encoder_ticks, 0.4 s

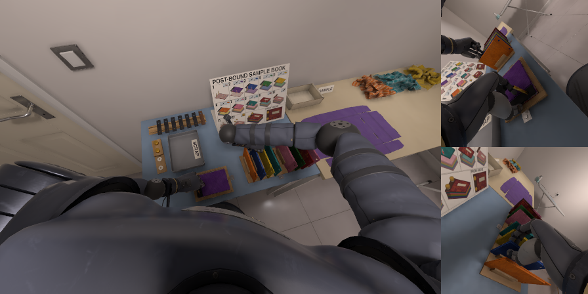R joints 66 5 -109 85 48 -111 149, 455 -67 105, -1 -17 -98, 48 -87 15, 16, tips 15 32 124, 23 62 125, 6 62 126, -9 41 66, -22 39 59. L joints -4 62 -68 120 -26 -20 41, 234 155 28, 22 -6 -97, -45 88 -16, 13, tips 15 -28 124, 15 -68 126, 7 -44 67, -10 -41 60, -21 -40 54. Torso joints 844. Base. Head 13 63. Camera 112 14 735, 44 11 -89, 23 -97 0
2796,2106,809,3017,2589,786,3739,16,15,32,124,23,62,125,6,62,126,-9,41,66,-22,39,59,2005,2758,1269,3416,1755,1822,2514,13,15,-28,124,15,-68,126,7,-44,67,-10,-41,60,-21,-40,54,844,0,0,2048,2201,2765

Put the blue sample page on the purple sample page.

2796,2104,809,3015,2589,786,3739,18,15,29,125,23,62,125,6,62,126,-9,40,66,-21,39,59,2004,2758,1269,3416,1755,1822,2514,22,15,-20,124,15,-71,126,7,-44,73,-10,-41,63,-22,-40,57,844,0,0,2048,2200,2765
